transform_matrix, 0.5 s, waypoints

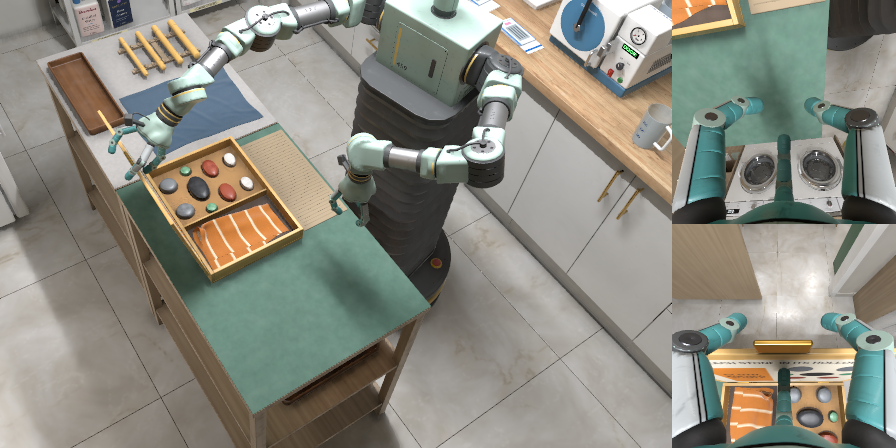R 839 -324 346, 69 -19 -69, -56 -75 -36, 93, tips 0 -54 147, 47 27 147, -47 27 147. L 483 113 220, 0 0 -100, -99 -12 0, 54, tips 0 35 146, 30 -17 146, -30 -17 146. Base. Camera 1388 669 1604, -49 -33 -81, -65 76 9
right matrix: 0.449 -0.562 0.695 0.839 -0.638 -0.746 -0.192 -0.324 0.626 -0.357 -0.693 0.346; gripper: 0.093; thumb: 0.000 -0.054 0.147; index: 0.047 0.027 0.147; middle: -0.047 0.027 0.147
left matrix: 0.125 -0.992 0.000 0.483 -0.992 -0.125 -0.003 0.113 0.003 0.001 -1.000 0.220; gripper: 0.054; thumb: 0.000 0.035 0.146; index: 0.030 -0.017 0.146; middle: -0.030 -0.017 0.146
base: 0.000 0.000 0.000

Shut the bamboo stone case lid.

right matrix: 0.442 -0.548 0.710 0.825 -0.635 -0.750 -0.184 -0.320 0.633 -0.370 -0.680 0.320; thumb: 0.000 -0.055 0.147
left matrix: 0.125 -0.992 0.000 0.483 -0.992 -0.125 -0.003 0.114 0.003 0.001 -1.000 0.220
